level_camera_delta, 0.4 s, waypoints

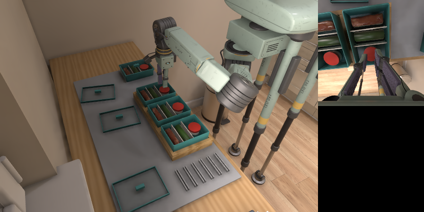R 19 608 822, 0 100 0, -31 0 95, 19. Base. Camera 715, 0 67 74, 100 0 0

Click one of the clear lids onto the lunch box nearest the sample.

R491501496500533500481 B500500500
